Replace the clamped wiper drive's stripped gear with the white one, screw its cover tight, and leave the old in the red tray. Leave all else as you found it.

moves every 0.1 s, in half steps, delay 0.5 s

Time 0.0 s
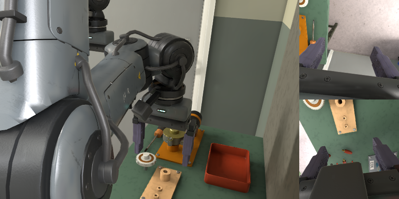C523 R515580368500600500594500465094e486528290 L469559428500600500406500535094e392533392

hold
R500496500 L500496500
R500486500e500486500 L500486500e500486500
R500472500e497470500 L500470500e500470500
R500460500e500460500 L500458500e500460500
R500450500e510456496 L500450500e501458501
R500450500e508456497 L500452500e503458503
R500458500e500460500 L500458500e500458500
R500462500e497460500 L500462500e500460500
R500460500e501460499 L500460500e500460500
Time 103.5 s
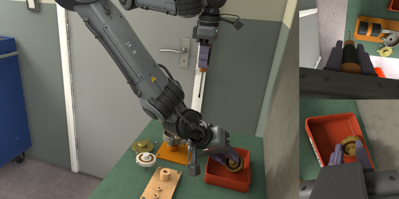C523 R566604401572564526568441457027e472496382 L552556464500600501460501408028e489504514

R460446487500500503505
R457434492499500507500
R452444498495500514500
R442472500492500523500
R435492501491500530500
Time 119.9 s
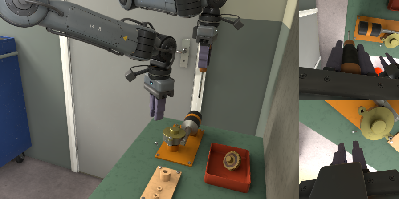C523 R514590433500600500539500408017e442506387 L552556464500600501460501408028e489504514

R500500500500604500500
R500500500500604500500e498494534
R500500500499580499500e500498514
R500500497497536500500
R501500499500508500500
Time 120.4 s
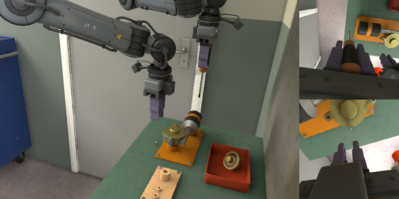C523 R514590433500600500435500424017e437505399 L552556464500600501460501408028e489504514

hold
R499500501500498500500
R499500499
R500500494 L499500496 B500502500
R497500492 L497500492 B500504500
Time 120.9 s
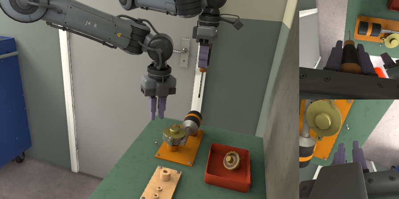C523 R514590433500600500404500471017e437505403 L552556464500600501460501408028e489504514

R496500490 L497498489 B500506500
R494500486 L495498485 B500508500
R494500480 L494500480 B500510500
R493500479 L491500478 B500512500
R490500476 L490498476 B500513500
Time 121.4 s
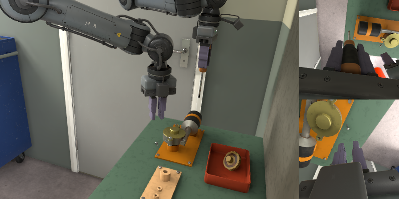C523 R514590433500600500404500471017e437505403 L552556464500600501460501408028e489504514

R488500475 L490498476 B500514500
R491500472 L490500473 B500515500
R491500472 L490500470 B499515500
R488500472 L491500472 B499515500
R487502471 L490500470 B500515500
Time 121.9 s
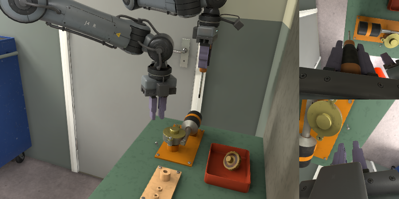C523 R514590433500600500404500470017e436505406 L552556463500600501460501408028e492504517

R492500473 L490500470 B500515500
R492500473 L491498472 B500514500
R488500475 L490498476 B500513500
R491500475 L491500478 B500512500
R494500480 L494500480 B500511500
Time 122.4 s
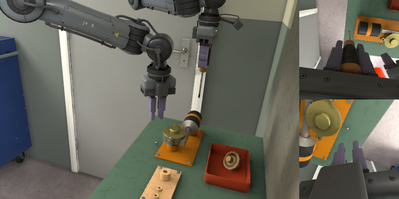C523 R514590433500600500404500470017e434506410 L552556464500600501460501408028e497504522

R494500483 L494500483 B500510500
R494500486 L494498486 B500508500
R497500489 L497498489 B500505500
R498500493 L498500493 B500503500
hold
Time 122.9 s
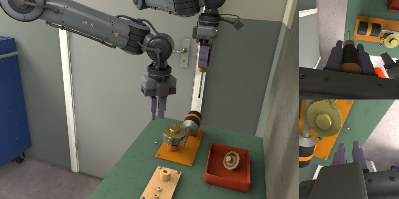C523 R514590433500600500405500470017e432506416 L552556464500600501460501408028e502504527

hold
hold
R500510500
R500522500
R500540500
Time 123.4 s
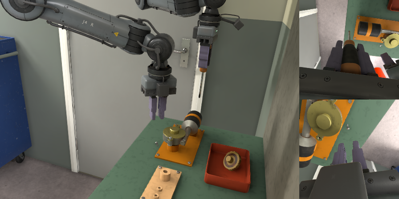C523 R514590433500600500404500470017e432506418 L552556464500600501460501408028e503504528

R500554500
R501558501
R500556500
R500542500
R500526500
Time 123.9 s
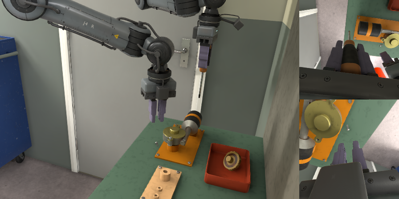C523 R514596433500600500404500470017e433506420 L552556464500600501460501408028e503504528

R500512500
hold
R500500500
hold
R500502500
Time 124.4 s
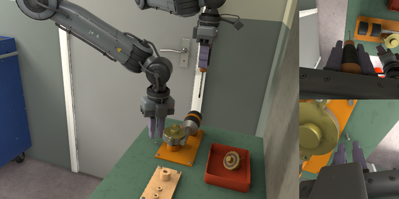C523 R514608433500600500404500470017e439505423 L552556464500600501460501408028e503504528

R500508500
R500512500
R500514500
R501514501
R501510501
hold
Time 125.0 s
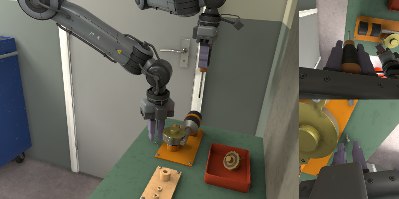C523 R514610433500600500404500470017e440505424 L552556464500600501460501408028e503504528

hold
hold
R500500500500500500496
hold
hold
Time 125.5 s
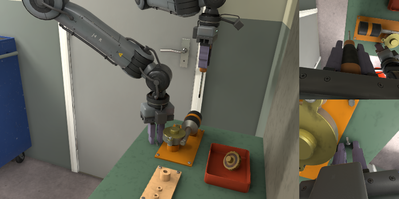C523 R514613433500600500404500470017e442505424 L552556464500600501460501408028e503504528

hold
R500500500500500500497
hold
R500500500500500500497
hold
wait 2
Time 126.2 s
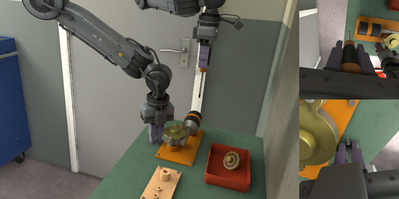C523 R514613433500600500404500470010e442505424 L552556464500600501460501408028e503504528

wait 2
Re501502487
Re499504472
Re499506463
Re502506460
Re505504460
R501496499e504502467
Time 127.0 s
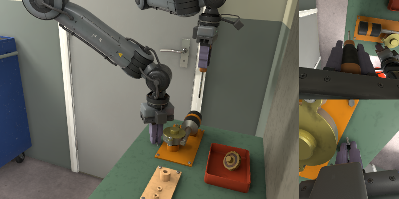C523 R514613433500600500404500471008e442505424 L552556464500600501460501408028e503504528

R500486500e494502480
R499472501
R499456501
R501440499
R503428500501502499500
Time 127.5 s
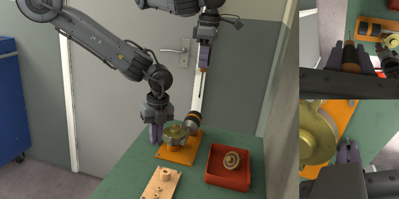C523 R514612433500600500404500470008e442506413 L552556464500600501460501408028e503504528

R503432503506506497500
R504456504513514493500
R510480504518522487500
R511492505520526485500
R510498504518526484500
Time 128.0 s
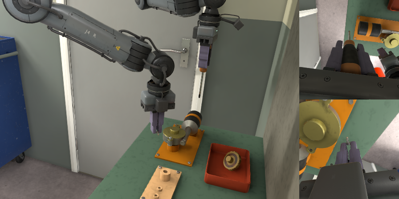C523 R515598433501600500404501471008e435506410 L552556464500600501460501408028e503504528

R511500503518526484500
R511498503521526484500
R513498504521526484500e487488548
R511498503519526483500e489490534
R511496500519526483500e490492519
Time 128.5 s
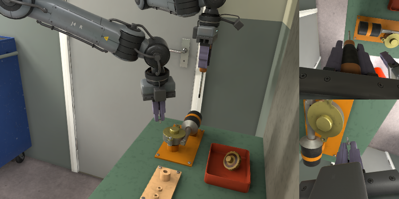C523 R517592435514598515401515492008e425504421 L552556464500600501460501408028e503504528

R511496503520524485500e492494509
R511498503521524484500e492498500
R511498503521526484500e489498497
R511496500520526485500e487500490
R513496501519526483500e491498497
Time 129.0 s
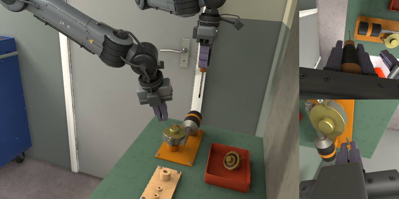C523 R520591435534590527407529521008e422501432 L552556464500600501460501408028e503504528

R511496500519526483500
R511496500521526484500e499496510
R513494498521526484500e494502494
R511496497521526484500e494500497
R510496498520524485500e500498506
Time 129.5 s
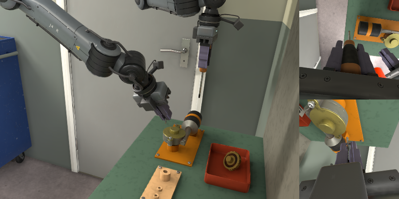C523 R523590436552579532418535546008e420501431 L552556464500600501460501408028e503504528

R511494500518524484500e499500499
R511494497519526483500e499500496
R508496497521526484500e503500500
R511496500521526484500e504502499
R511494497519526483500e507502501
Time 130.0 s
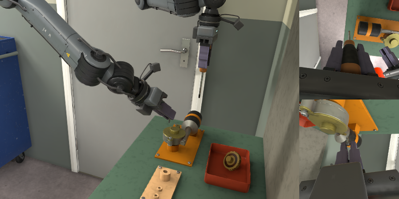C523 R527589435573562530441534573008e419501433 L552556464500600501460501408028e503504528

R508494494518526484500e509502503
R510496496520526485500e510502501
R510496496521526484500e513504498
R510494496521526484500e514504497
R507496496520526485500e514504497
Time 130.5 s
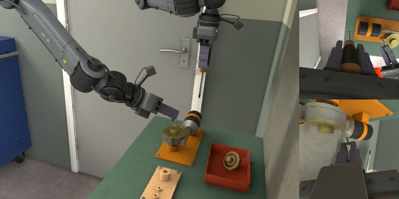C523 R530588434588544520466525591008e420501432 L552556464500600501460501408028e503504528

R507498496518524484500e517504497
R507498496515520487500e520506500
R506504497513516490500e520504500
R501514499
R501516499
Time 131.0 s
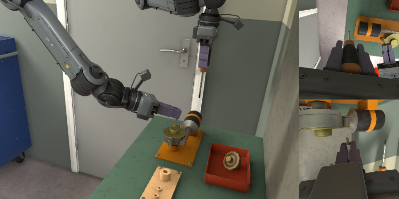C523 R532586433596529506491511599008e422501432 L552556464500600501460501408028e503504528

hold
R500502500
hold
hold
hold
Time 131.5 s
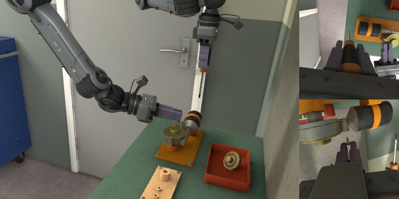C523 R533588432598520495505500600008e429503430 L552556464500600501460501408028e503505528

R500504500
R499506501
R500506500
R500506500
R500506500
R500506500
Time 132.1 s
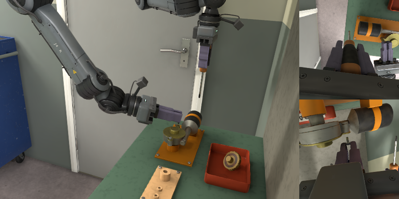C523 R533589432598520495505500600008e429503430 L552556464500600501460501408028e503505528

hold
R500504500
hold
hold
hold
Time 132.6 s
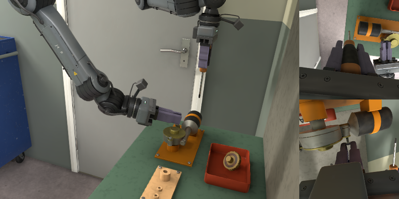C523 R533590433598520495505500600008e431504430 L552556464500600501460501408028e503505528

R500504500
R500506500
R500506500
R500504500
hold
R500502500
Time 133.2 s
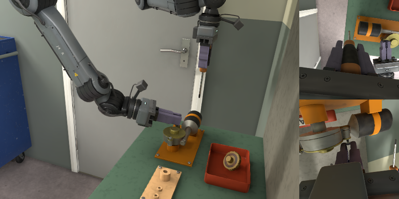C523 R533591433598520495505500600008e432504429 L552556464500600501460501408028e503505528

hold
hold
R501500501500500500508
hold
hold
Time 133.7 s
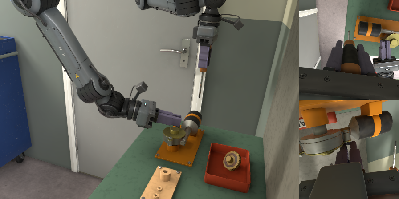C523 R533592432598520495505500600008e433504428 L552556464500600501460501408028e503505528

hold
hold
hold
R499498499
R494488500
R489478500500500500514
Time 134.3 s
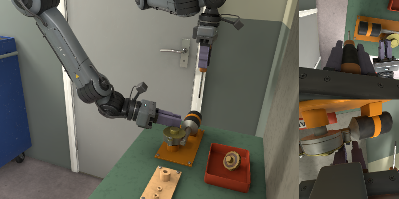C523 R533593433598520495505500600016e434504428 L552556464500600501460501408028e503505528

R483470500496496501500
R483468500492492503500
R484474499486484506500
R487480499480476509500
R489482495478474509500
R487484496478474509500
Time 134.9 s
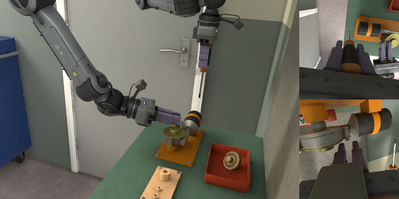C523 R532590433598520495505500600016e429504430 L552556464500600501460501408028e503505528

R487484499478474509500
R487484499478474509500
R486484497476474510500
R487484496475474509500
R486486495478474509500e477494455
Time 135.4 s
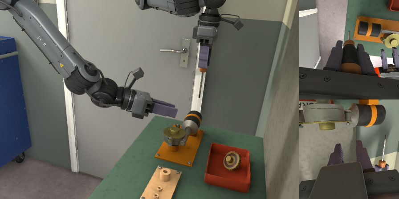C523 R527583432596528510485517597030e413501426 L552556464500600501460501408028e503505528

R486486495478474509500e479492452
R486486495478476509500e482492458
R486486497478476509500
R486486495478474509500
R484484493476474510500
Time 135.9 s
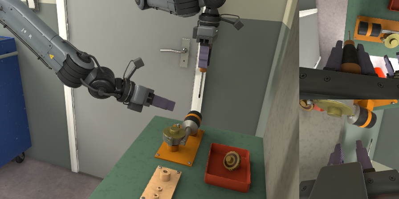C523 R523579431588541525459536584030e405499416 L552556464500600501460501408028e503505528

R486484492476474510500
R486486495478474509500
R487486493478474509500
R484486493476474510500
R484484493476474510500
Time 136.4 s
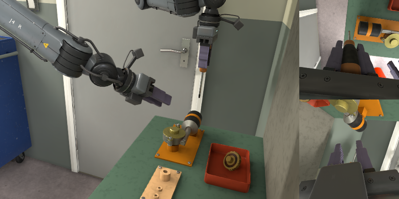C523 R519575430576555535437547562030e401497404 L552556464500600501460501408028e503504528

R484484493479476510500
R486486492479474510500
R486486492478474509500
R486486492478476509500
R486488492480478509500
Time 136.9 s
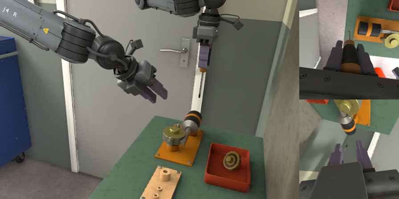C523 R515570428561570537421552532030e401496394 L552556464500600501460501408028e503504528

R490490493486484506500
R494494494487484502540
R497498500476456488540
R500498503464424474540
R501498499457410467540e530482429
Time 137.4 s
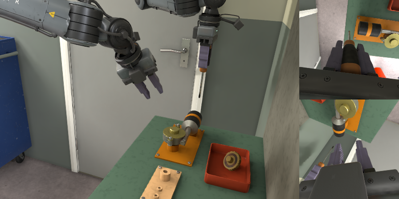C523 R511567426547581534413548504030e404495387 L552556464500600501460501408028e503504528

R500500500457408467540
R500500500457408467539
R500500500457408467500
R500500500457408467500
R500500500457408467500
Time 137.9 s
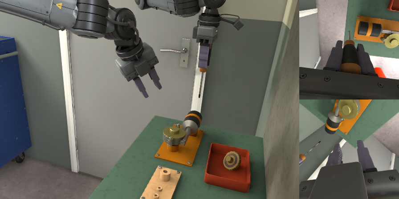C523 R509565425541586531423551461041e408494378 L552556464500600501460501408028e503504528

R500500500457408464500
R500500500460414467500
R500500500474448481500
R500500500491482494500
hold
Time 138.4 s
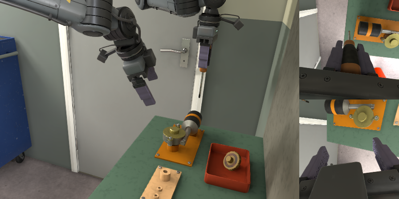C523 R509565425540586531504533406094e417489362 L552556464500600501460501408028e503504528

hold
B500499500
B500491500
B500476500
B500461500
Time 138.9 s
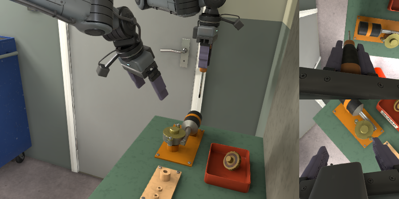C523 R509565425541586532561500421094e422485356 L552556464500600501460501408028e503504528

B501453500
B501455500
B500464500
B500480500
hold
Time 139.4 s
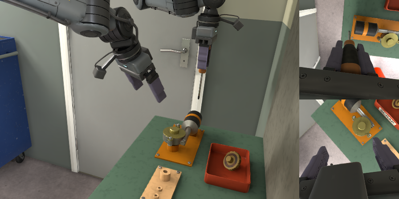C523 R506565416541586532561500421094e418486347 L549556455500600501460501408028e500505519

hold
hold
hold
hold
hold
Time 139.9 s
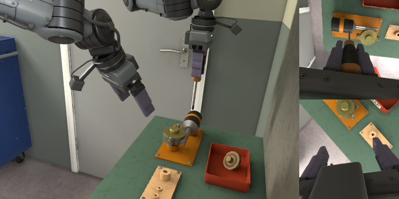C523 R500565400540586532561500421094e413485332 L543556439500600501460501408028e494504504

hold
hold
L493502496
L483506489
R499500501500498500500 L466514478
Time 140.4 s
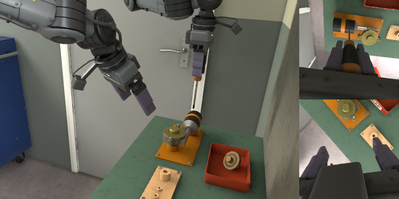C523 R501565402541586532561500421094e413485333 L544556440500600501460501408028e494504504

L454520470499500499500
R499500499 L454526470
L460528472
L477524483
L491520494
L500512500
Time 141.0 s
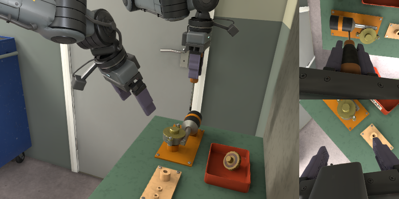C523 R501565402540586532562500421094e413485333 L538558437500600501460501408028e491505503

hold
L501500501
hold
hold
hold
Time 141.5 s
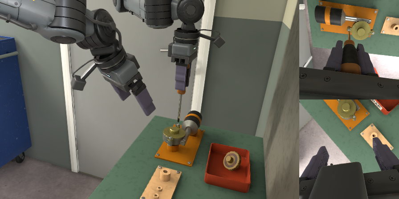C523 R500565402540586532562500421094e413485332 L531565432501600500460500408028e484506498

L500502500
L499504501
L499508501
L500510500500508500500
L499508499500544500500
L500506500500584500500
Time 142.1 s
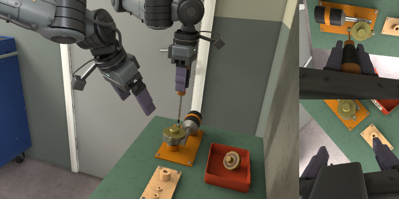C523 R500565402540586532562500421094e413485332 L531565432501600500460501408028e484506497

L499506501500602500500
L499506501500606500500
L497506500499606499500
L497506500499606499500
L499506499500606500500
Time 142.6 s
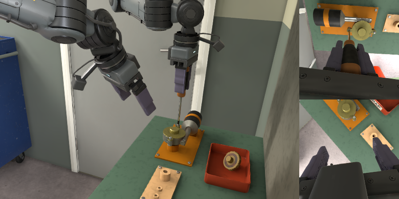C523 R501565402540586532562500421094e413485332 L531566432501600500440501420028e481506498

L499506499500604500500
L499506499500606500500
L497506500497606500500
L497506500499606501500
L497506500500606500500
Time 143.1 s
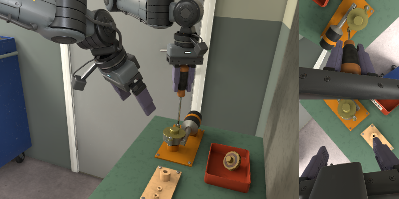C523 R500565402540586532562500421094e413485332 L531566432500600499400500507028e477507502

L499506499500606500500
L497506500499606501500
L497506500499606501500
L497504500500606500500
L497504500499606501500
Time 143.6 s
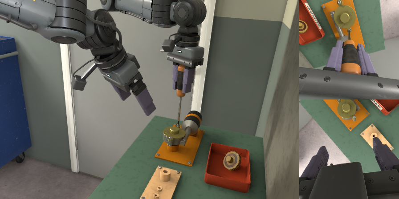C523 R501565402540586532562500421094e413485332 L531566432500600500452500588028e474507502

L500504500499606501500
L499504499500606500500
L497504500500606500500
L497504500500606500500e512500481
L497504500500606500500
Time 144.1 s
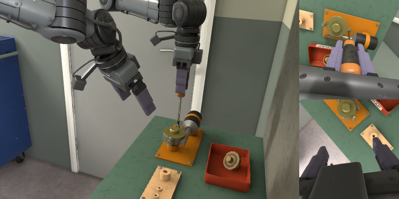C523 R501565402540586532562500421094e413485332 L531567432500600500540500592028e474507501

L499504499500606500500
L500504500500606500500
L500504500500604500500
L497504500500604500500e517498494
L499504501500606500500e510498504
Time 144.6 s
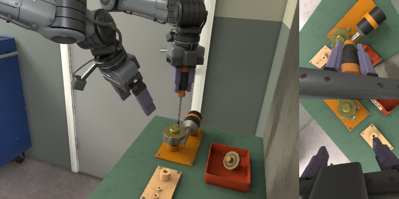C523 R501565402540586532562500421094e413485332 L531567432500600501600500505028e476507496

L499504501500606500500e504500507
L500504500500606500500e503500506
L500504500500606500500e506500506
L500504500500606500500e506500508
L500504500500606500500e506500508
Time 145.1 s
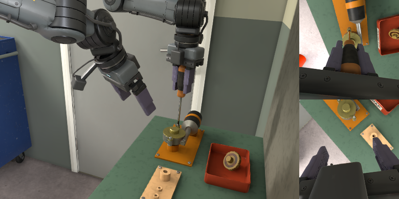C523 R501565402540586532562500421094e413485332 L531567432501600501558500419028e480506493

L500504500500606500500e504500510
L500504500500606500500e504500507
L499504501500606500500e504500507
L500504500500598500500
L500504500500560500500
